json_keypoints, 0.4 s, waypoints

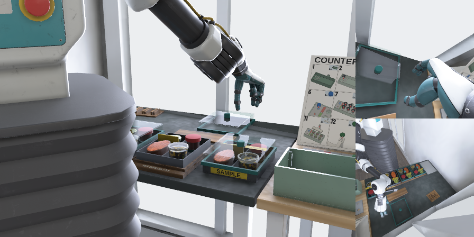R 390 -714 103, 0 0 -100, 25 -97 0, 66, tips 15 6 125, 24 88 126, 6 88 126, -10 41 66, -21 39 60. Base. Camera -701 7 439, 88 -38 -28, -40 -92 -2
{"arm": {"points": [389.6, -713.9, 222.6, 379.2, -672.0, 102.5, 400.4, -755.8, 102.6], "thumb": [15.2, 6.2, 124.6], "index": [23.7, 87.8, 125.7], "middle": [6.3, 87.6, 125.5], "ring": [-10.0, 40.6, 66.5], "little": [-21.1, 39.4, 59.6]}, "base": [0.0, 0.0, 0.000]}

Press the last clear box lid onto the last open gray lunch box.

{"arm": {"points": [389.1, -715.6, 221.2, 378.7, -673.6, 101.2, 400.0, -757.6, 101.2], "thumb": [15.4, 6.2, 124.6], "index": [23.7, 88.6, 125.7], "middle": [6.3, 88.3, 125.5], "ring": [-10.1, 40.6, 65.9], "little": [-20.8, 39.5, 59.2]}, "base": [-10.8, -37.0, 0.113]}
